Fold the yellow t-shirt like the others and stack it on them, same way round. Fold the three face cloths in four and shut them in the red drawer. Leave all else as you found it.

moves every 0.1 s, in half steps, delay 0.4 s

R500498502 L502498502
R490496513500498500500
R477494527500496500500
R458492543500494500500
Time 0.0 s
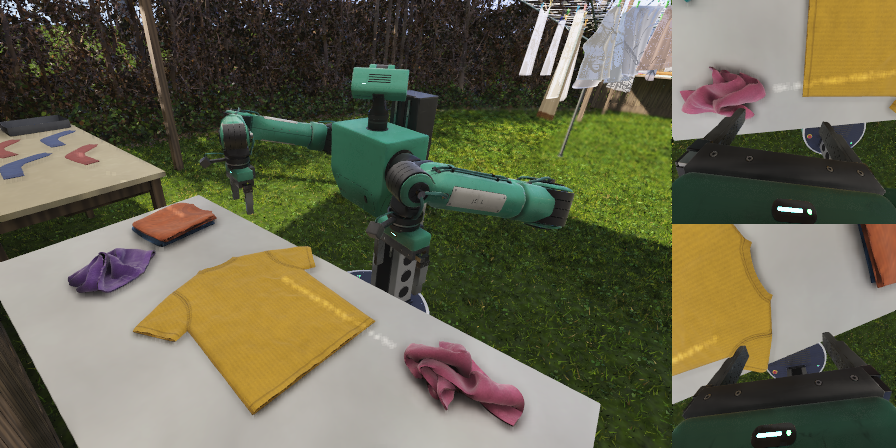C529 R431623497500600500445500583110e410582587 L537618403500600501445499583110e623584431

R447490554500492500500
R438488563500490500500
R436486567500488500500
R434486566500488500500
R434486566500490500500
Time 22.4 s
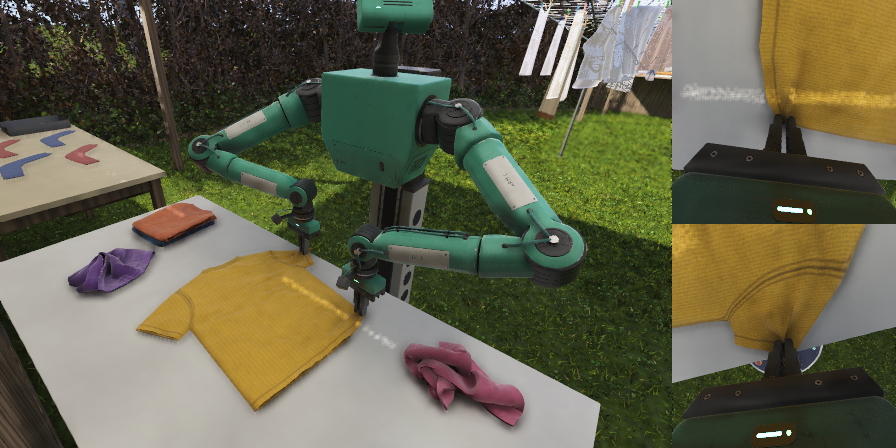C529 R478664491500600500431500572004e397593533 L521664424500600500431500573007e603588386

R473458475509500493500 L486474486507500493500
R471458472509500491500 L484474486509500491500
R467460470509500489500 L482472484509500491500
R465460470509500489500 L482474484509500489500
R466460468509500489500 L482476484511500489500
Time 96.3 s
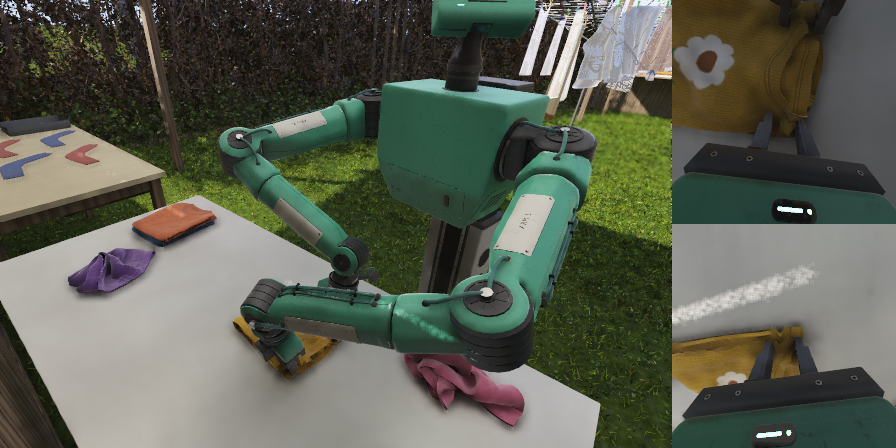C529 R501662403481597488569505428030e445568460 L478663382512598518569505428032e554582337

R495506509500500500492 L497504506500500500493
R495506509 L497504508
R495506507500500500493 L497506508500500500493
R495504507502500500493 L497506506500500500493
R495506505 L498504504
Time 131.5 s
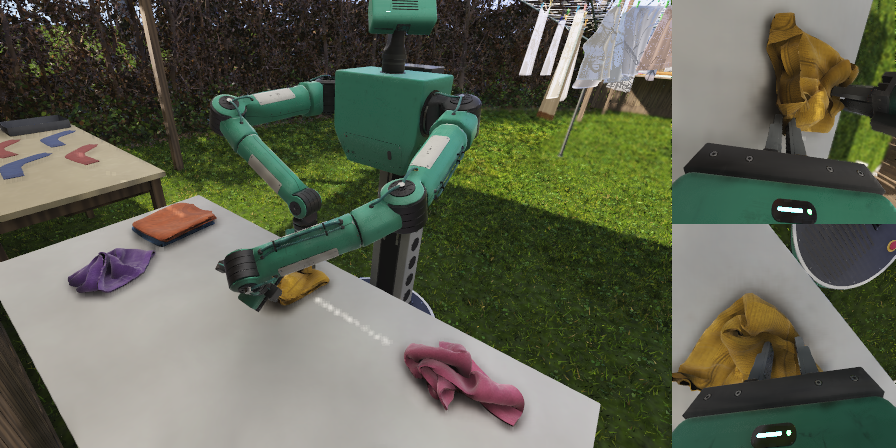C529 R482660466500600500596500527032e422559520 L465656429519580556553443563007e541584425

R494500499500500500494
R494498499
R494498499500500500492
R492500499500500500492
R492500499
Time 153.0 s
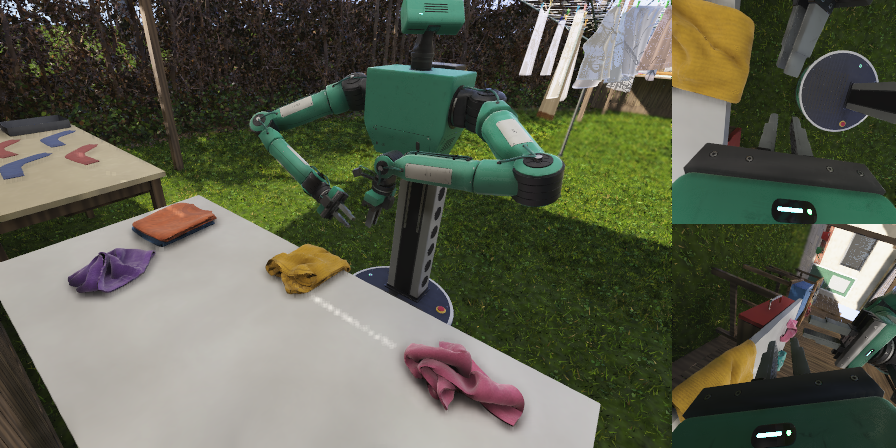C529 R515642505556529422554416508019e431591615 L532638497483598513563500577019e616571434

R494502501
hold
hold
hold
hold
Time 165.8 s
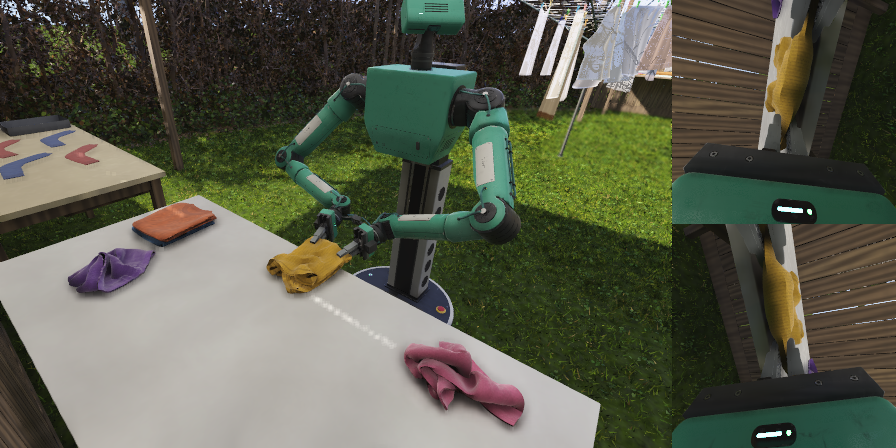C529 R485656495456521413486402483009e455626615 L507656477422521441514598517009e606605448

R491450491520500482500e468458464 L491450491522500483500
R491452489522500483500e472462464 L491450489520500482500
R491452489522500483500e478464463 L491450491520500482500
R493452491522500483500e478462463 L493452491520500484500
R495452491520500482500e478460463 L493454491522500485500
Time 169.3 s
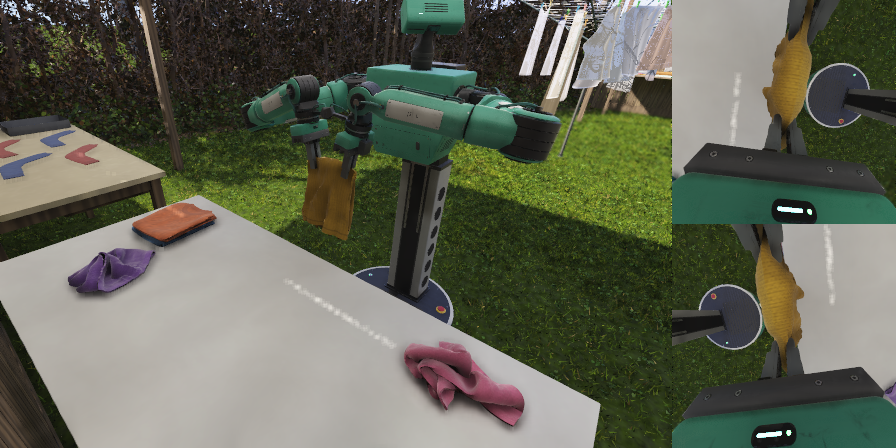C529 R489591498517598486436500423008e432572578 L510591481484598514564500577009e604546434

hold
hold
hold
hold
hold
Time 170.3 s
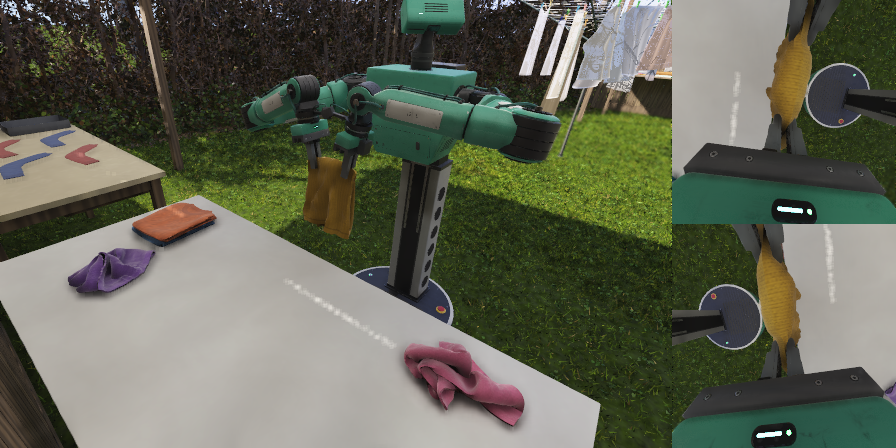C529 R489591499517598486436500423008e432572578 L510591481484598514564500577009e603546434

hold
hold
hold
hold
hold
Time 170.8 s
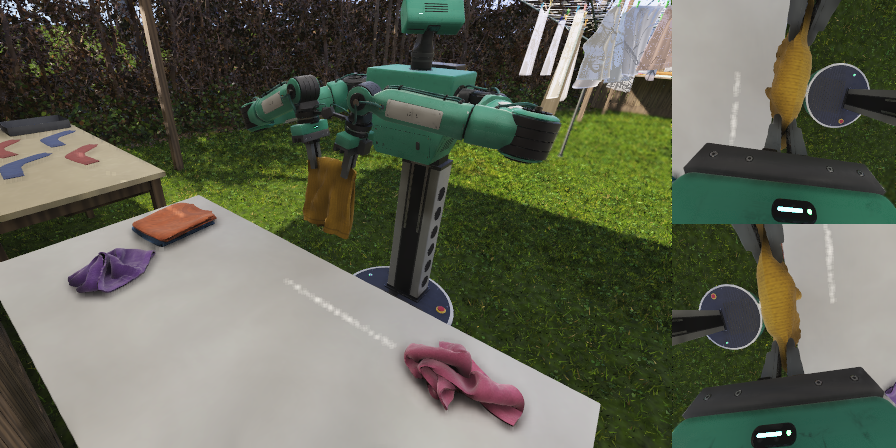C529 R489591499517598486436500423008e432572578 L510591481484598514564500577009e603546434

hold
hold
hold
hold
hold
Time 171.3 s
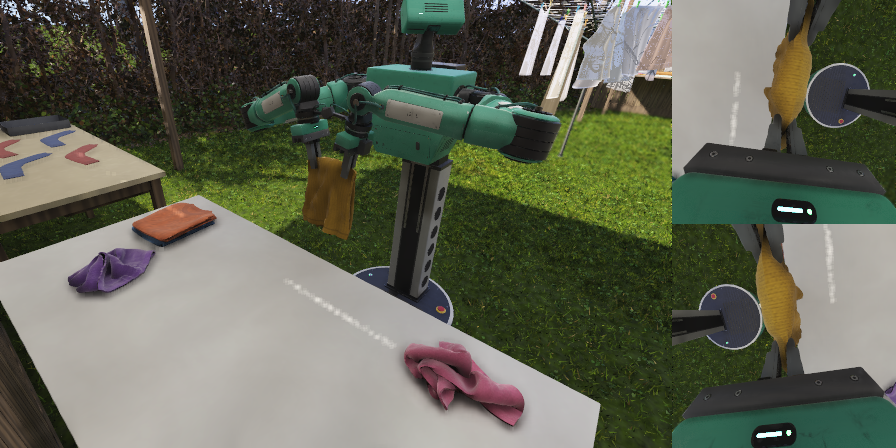C529 R489591499517598486436500423008e432572578 L510591481484598514564500577009e603546434

hold
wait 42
B500499500
B502495501
B504488501
L498498502 B506481502
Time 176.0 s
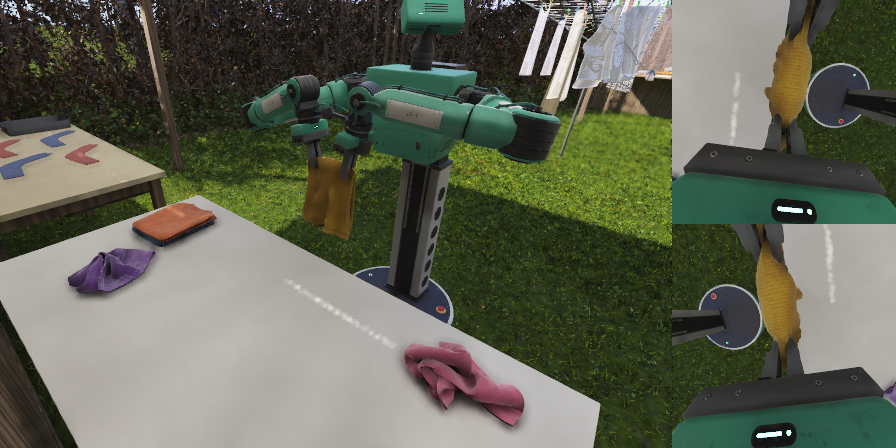C529 R489591499517598486436500423008e432572578 L510591481484598514564500577009e603546434

R495500505500500498500 B507475503
B509469503
B511463503
B513458504
B515453505
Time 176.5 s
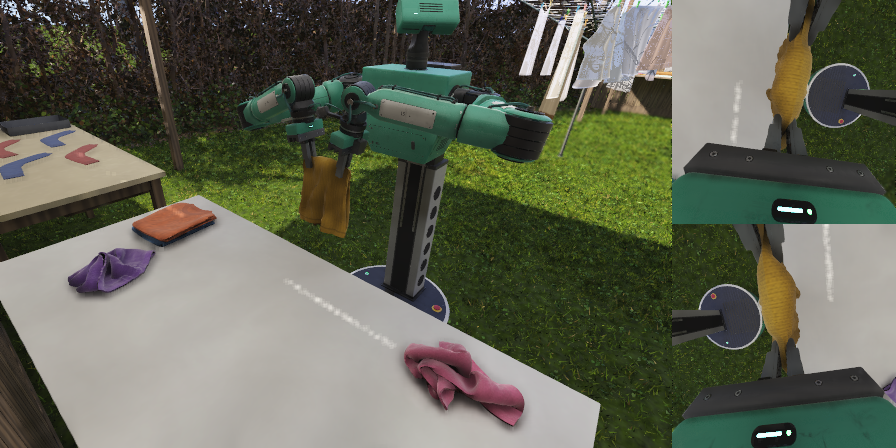C529 R484591500517598487437500423008e427572580 L505591483483598514564500577009e599546436

B517448506
R498498504 B518445506
B518441506
B519438506
B520435507
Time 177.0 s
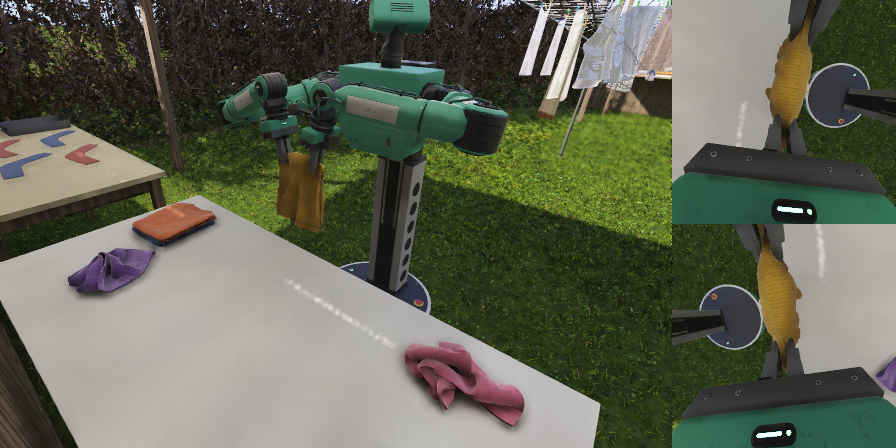C529 R463591508517598487438501422008e407572586 L485591491483598514563500578009e581546445

B521434507
B521432507
B521432507
B521432507
B522433507
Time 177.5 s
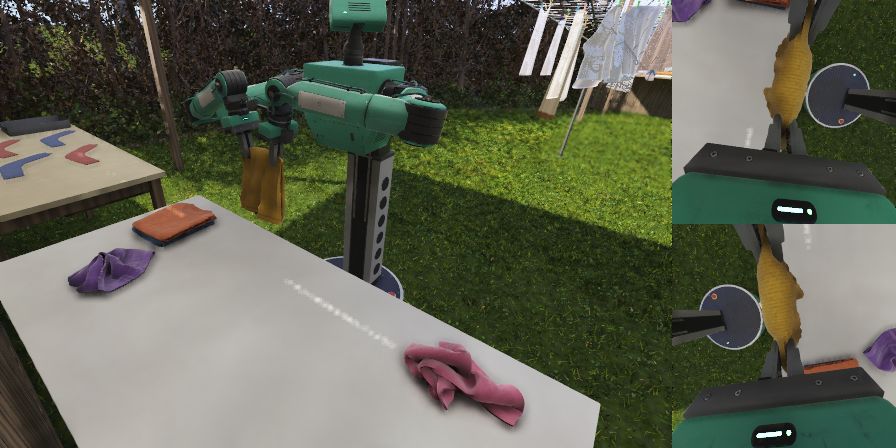C529 R432591519518598487440500420008e375572595 L454591502483598513561500579009e552546458

B521434507
B520436506
B519439506
B518443506
B517446506
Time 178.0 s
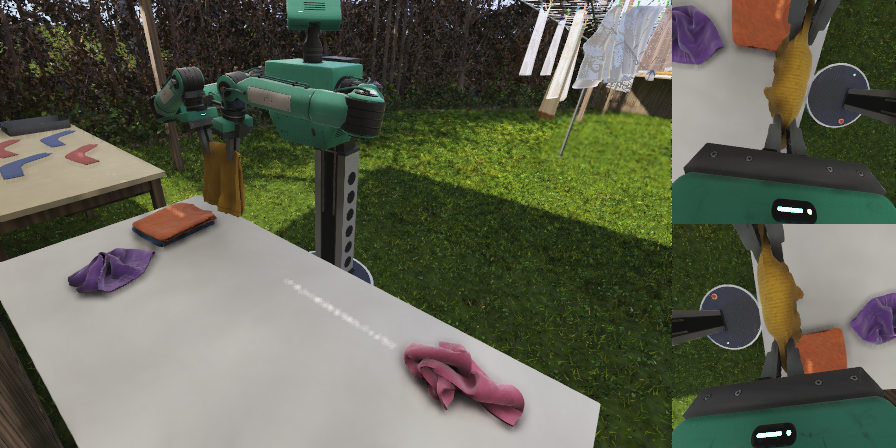C529 R397591529518598488442501418008e338572604 L419591513483598513559500581009e519546472

B516450505
B514455505
B512460504
B511465504
B509471503
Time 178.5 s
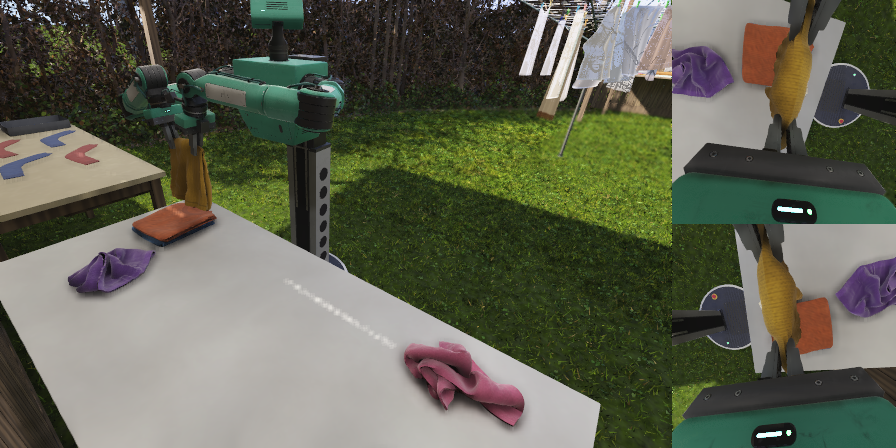C529 R367591538519598488444501417008e305572611 L390591522483598512557500582009e490546484

B507478502
B505484501
B503490501
hold
hold
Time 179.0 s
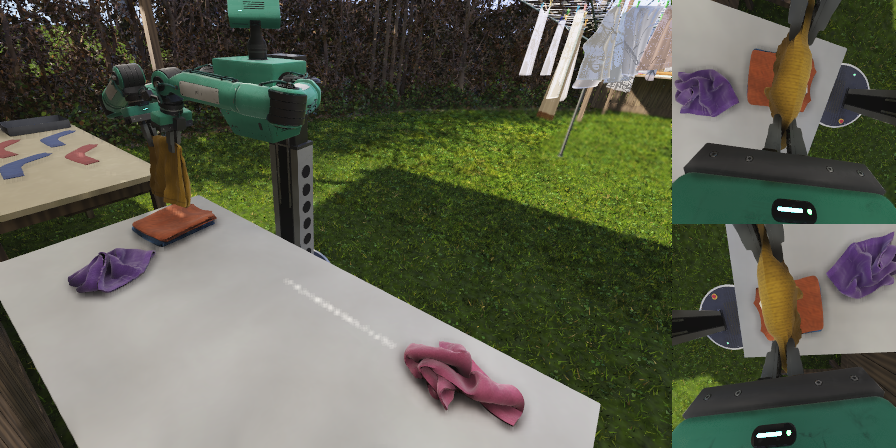C529 R348591542519598488445501416008e284572615 L371591527482598512555500583009e471546491

hold
hold
hold
hold
hold
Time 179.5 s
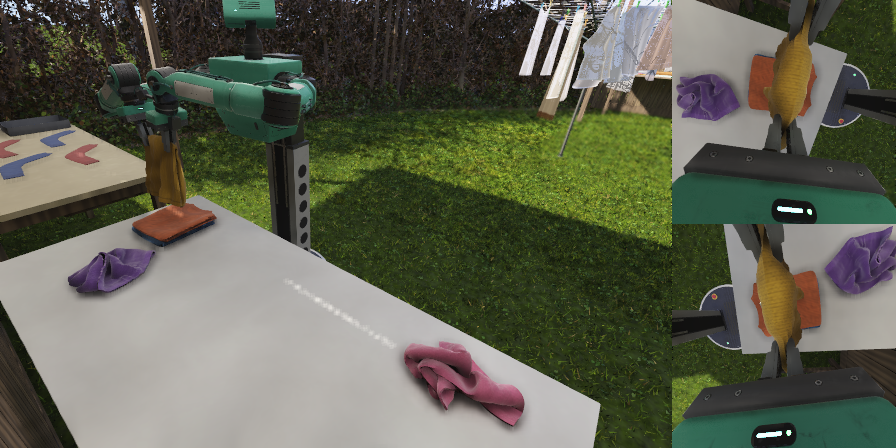C529 R345591543519598488445501416008e280572616 L369591528482598512555500583009e467546492

hold
hold
hold
hold
hold
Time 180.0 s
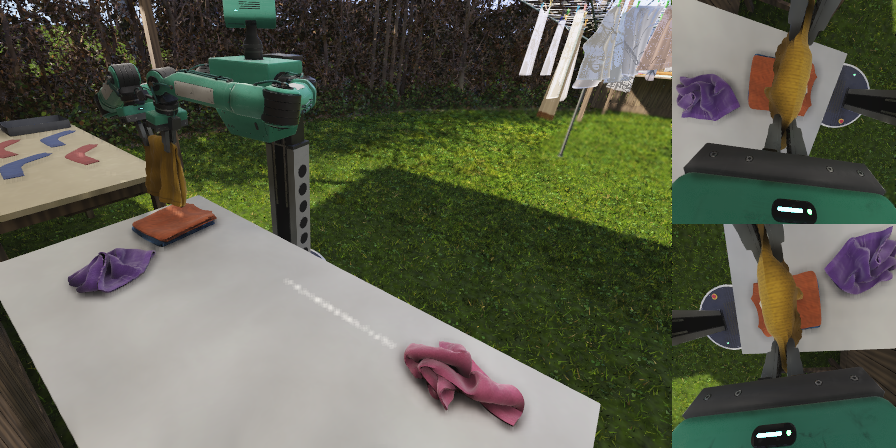C529 R345591543519598488445501416008e280572616 L368591528482598512555500583009e467546492

hold
hold
hold
hold
R503498504 L503498504
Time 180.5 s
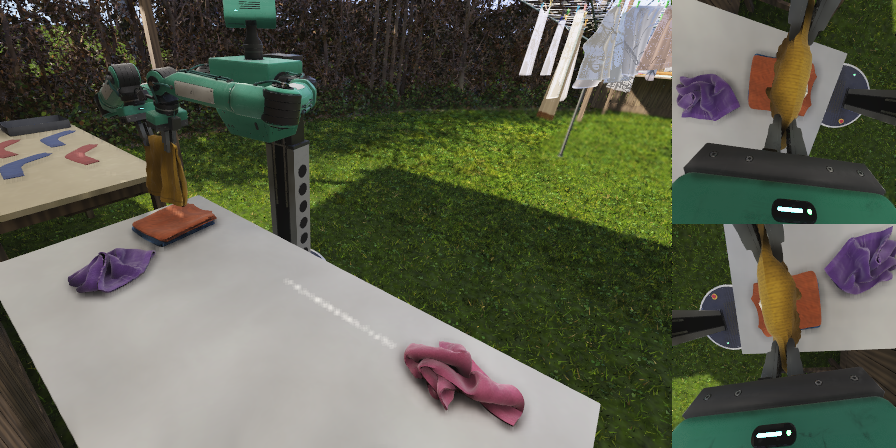C529 R345591543519598488445501416008e280572616 L368591528482598512555500583009e467546492

R510500513 L510500513
R517500522 L517500522
R524500533500498500500 L526502533500498500500
R531502540 L531502540
R535504545 L533502542
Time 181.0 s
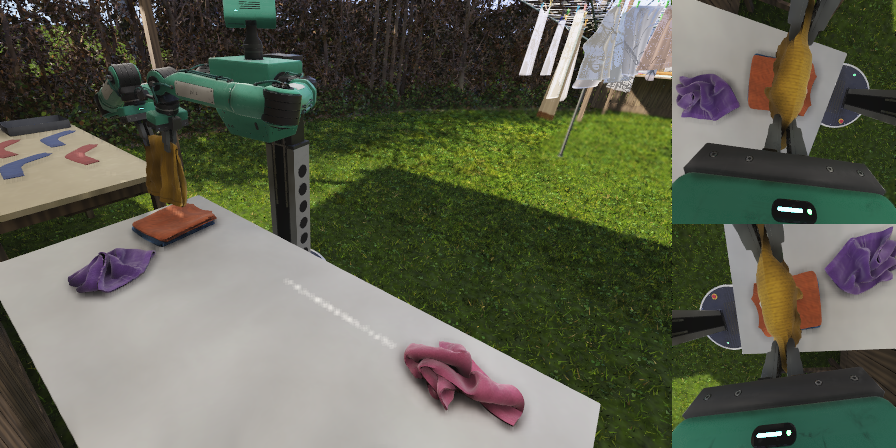C529 R346591544519598488445501416008e280572616 L369591528482598512555500583009e467546492

R537504545500498500500 L535502545502498500500
R537504547 L537504547
R535504547502498500500 L537506547500498500500e510496501
R533510544 L535510545500498500500e510494501
R531518542 L531514542e508506499
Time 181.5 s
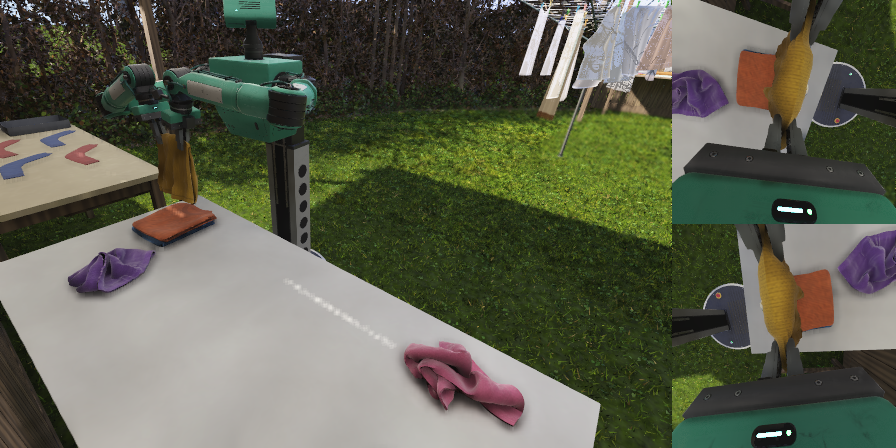C529 R353592553518598488446500416008e279573617 L376592538482598512554500584009e470546492

R528530538500498500500 L527526540e504514498
R520538531 L520538533e500520498
R508546515502500496500 L510546517504500498500
R498546498507500495500 L502548502506500497500
R488542480509500495500 L490544483507498495500
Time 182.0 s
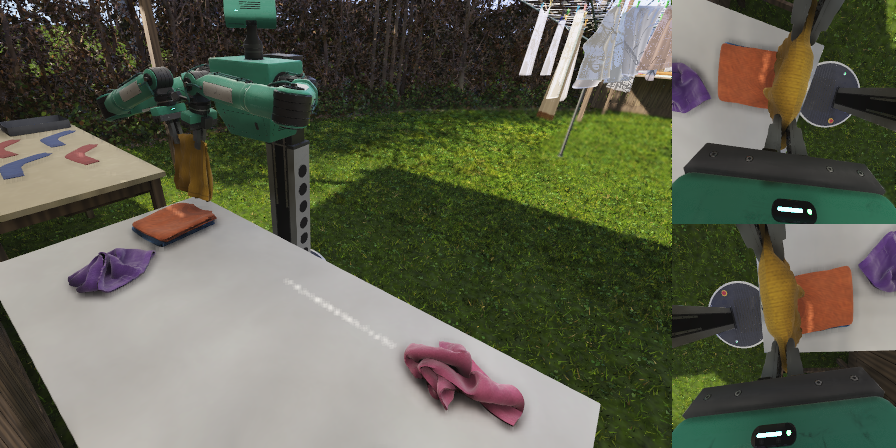C529 R362596565518598489447500415008e280575618 L386595549481598511553500585009e473546492

R482536470509500495500 L484536470509498495500
R478532467509500495500 L480532465511500495500
R480530467511500493500 L480530465511500493500
R480530467513500492500 L478530467511500491500
R478530465513500492500 L478530467513500492500
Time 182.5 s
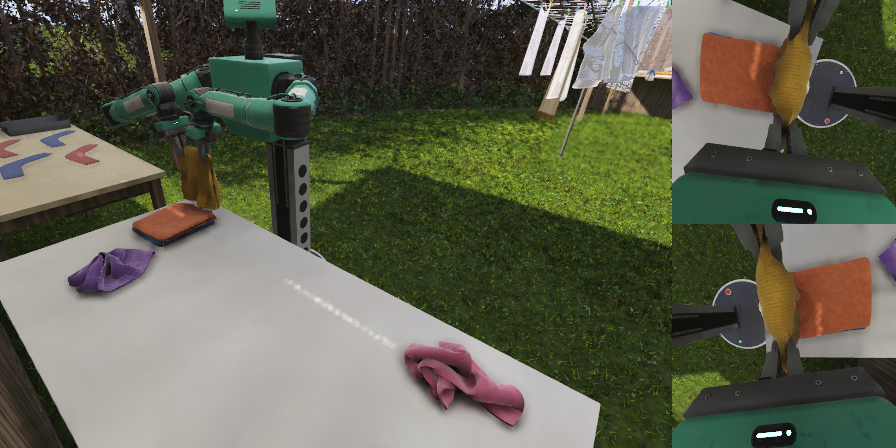C529 R362608564521597493447506415008e280583621 L386608550484597516552495585009e473554492

R478530465513500492500 L478530465515500492500
R480528467515500492500 L480528465515500492500
R480528467515500492500 L480530467515500490500
R480530467515500490500 L480530467515500490500
R480532467515500490500 L480530467515500490500e473518503
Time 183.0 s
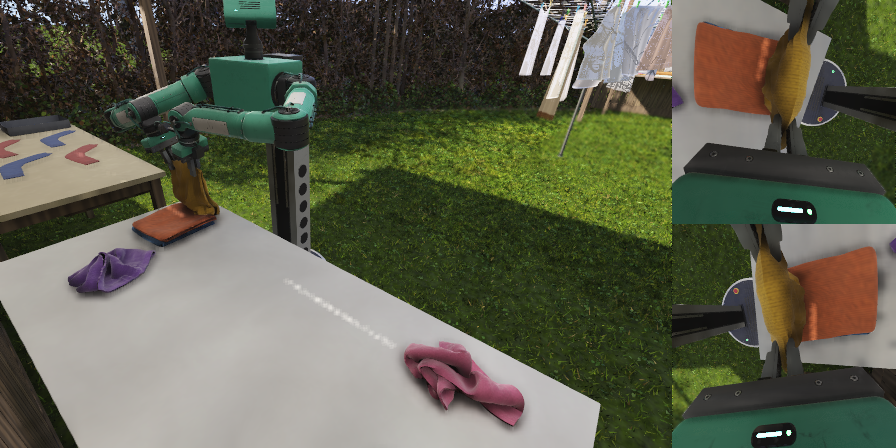C529 R356617554529596505448520417008e282587621 L380617540491596528552481583008e472561492

R480530469515500490500 L480530467515500490500
R480530469515500490500 L480532467515500490500
R482530468517500492500 L482532470517500490500
R482532468517500490500 L482530470517498490500
R482532470517500490500 L482532468517498490500
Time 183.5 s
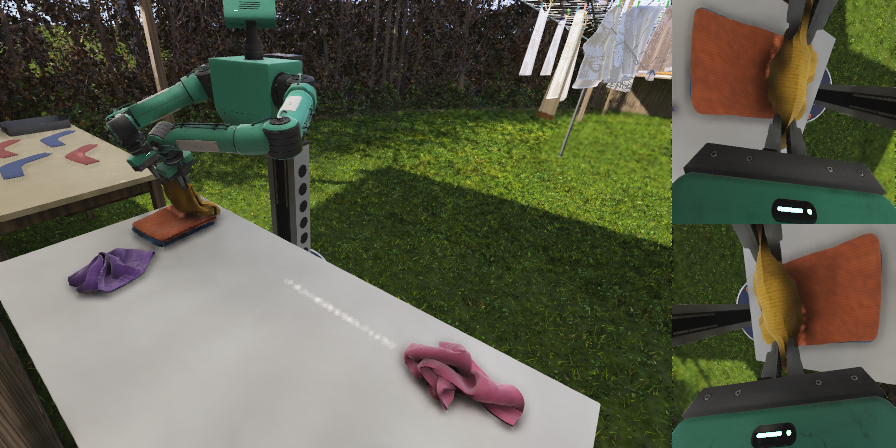C529 R350626545538591519451537421008e285591616 L374626530501591542549463579008e467567493

R481532472517500490500 L482532470517500490500
R481532472520500488500e534498456 L481532472520500488500
R481532472520500488500e535486448 L481532472520500488500
R482530470519500490500e541484445 L481534472518500488500
R483530472517500490500e549492445 L483530472518500488500
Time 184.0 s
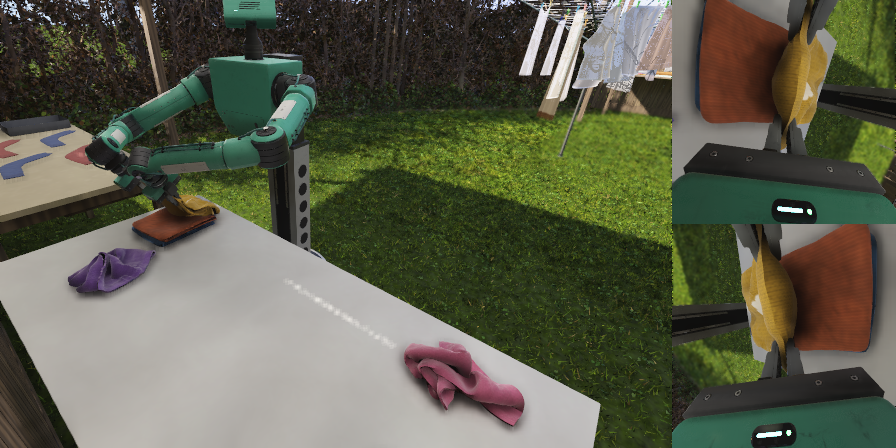C529 R344635536546582534456554428008e292594608 L368635521509582557544446571008e457574495

R485526474515500490500 L487526476517500490500
R488520480513500492500 L488520482513500492500
R493512489511500495500 L492514487509500493500
R496504498
R500500502
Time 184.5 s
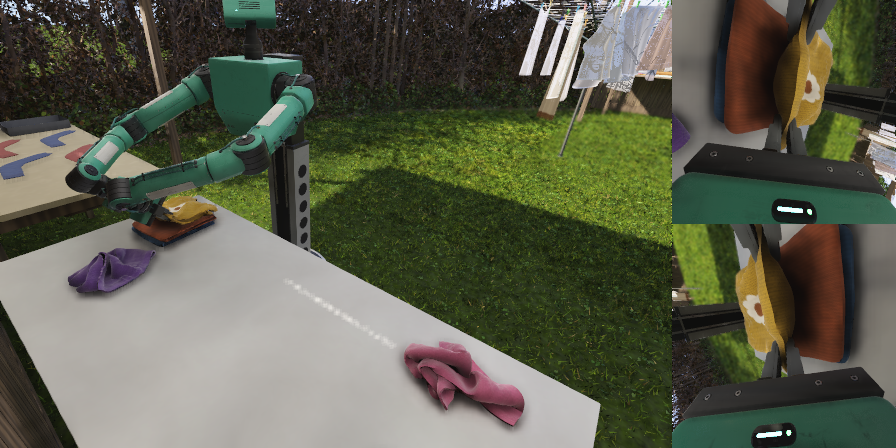C529 R339644527555569548463571440008e302592595 L363644512518568571537429560008e441582501

L502498502
hold
hold
hold
hold
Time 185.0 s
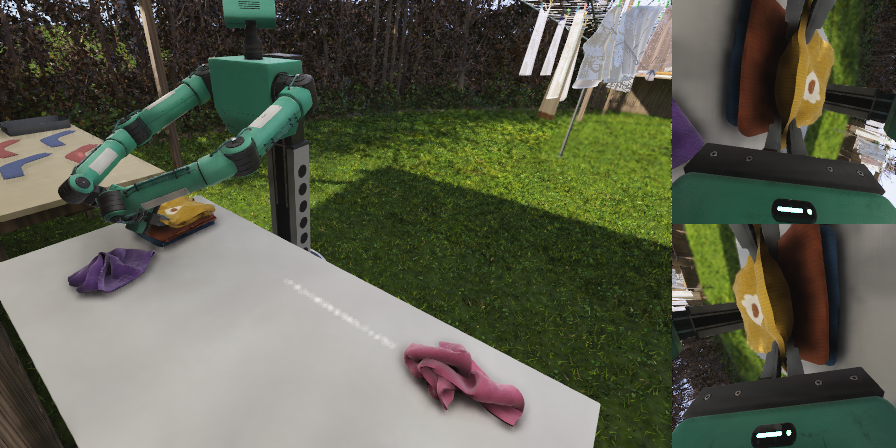C529 R337647524557564552466576444008e310592588 L361647510520564574535424555008e433585505

L502496504
hold
hold
hold
hold
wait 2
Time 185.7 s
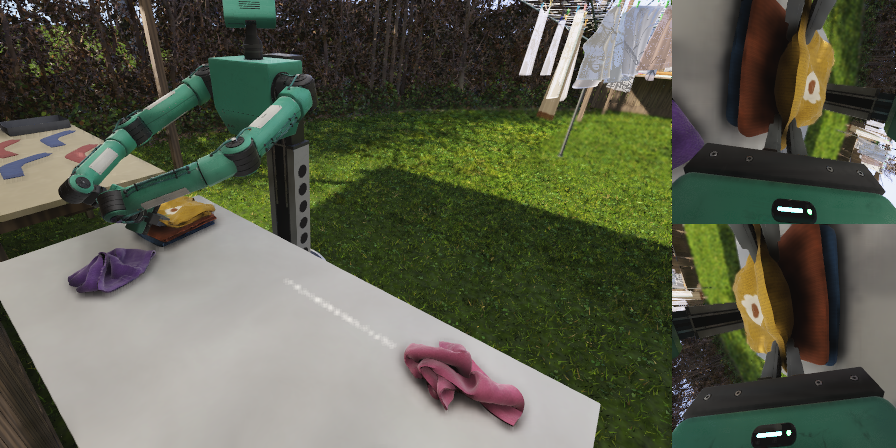C529 R337647524557564552466576444008e310592588 L361647510520564574535424556008e433585505

R496504498504502497500 L496504498504500497500
R493510493509502493500 L491510491507500495500
R497514496511500493500e558482451 L491512491509500495500
R497510496506500497517e554472452 L497510494507500495517
R495498495e540480467 L500504500
Re522494483
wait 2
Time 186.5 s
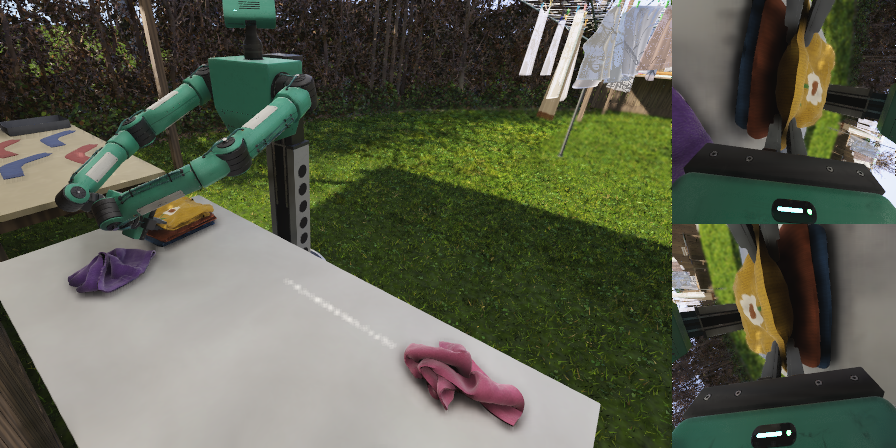C529 R336650523560558555469580450008e317591582 L359649507522559578532420551008e425587510

hold
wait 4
R501496508
R501496510 L505498505
hold
hold
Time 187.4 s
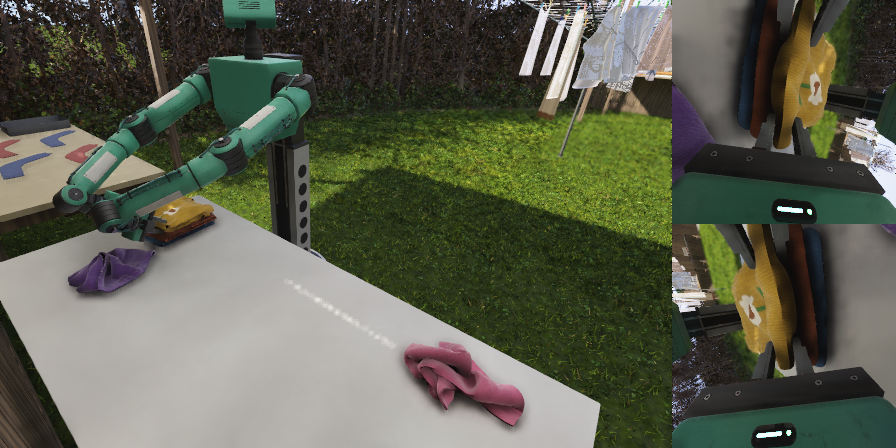C529 R335650522560558555468580450025e320588579 L359650507523558578531420551025e422587512

hold
hold
R498494498498500502500 L498494498498500502500
R493490491494500503500 L493490489494500503500
R490486485489500507500 L490486483489500507500
R486484480487500508500 L489482478487502508500
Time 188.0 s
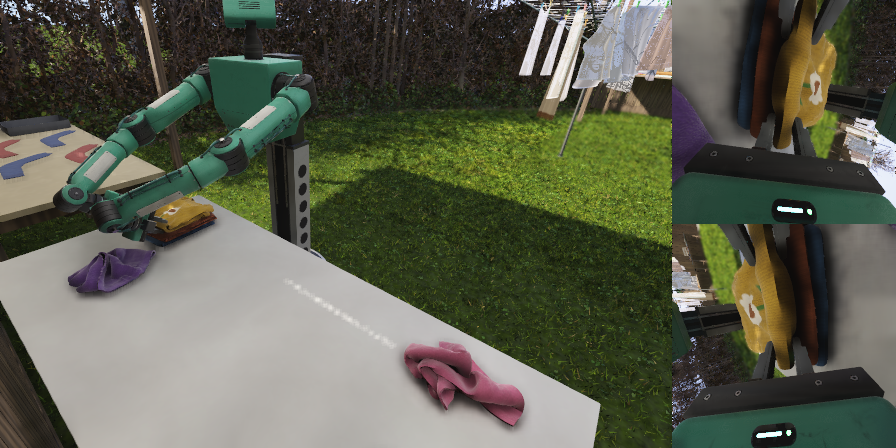C529 R335650522560558555468580449025e318588580 L359650507523558578531420551025e422587512

R487478478483500510500 L487476476483500510500
R486472480478500513500 L487472476478500513500
R480464485474500517500 L491464475474500517500e536458466
R477454487472500519530e437460535 L497454475472500519530
R480448496470500518500e433454540 L504446480470500518500
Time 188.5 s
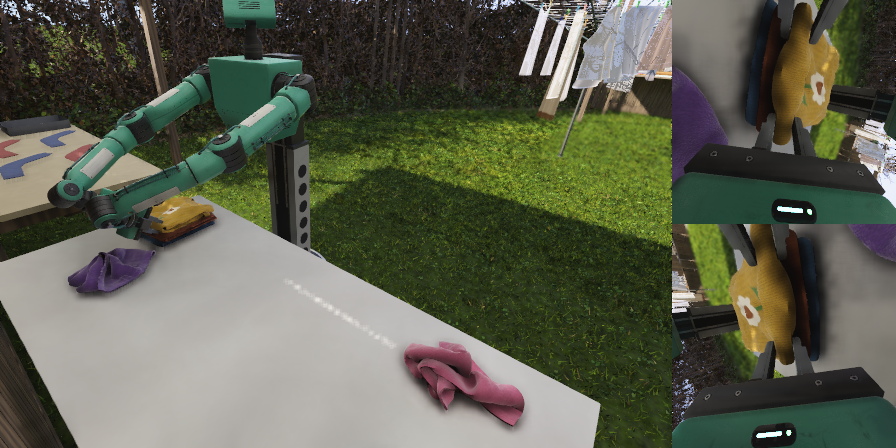C529 R332648518558564551465575444025e319585579 L356648503520565574535425556025e421584511

R486444502470500518500e434452548 L508442487470500518500
R491440511470502518500 L513440495469500520500
R496440518470500518500 L520440504469500520500
R502442531470500518500 L526442515470498518500
R509442541470500516500 L533442528472500517500
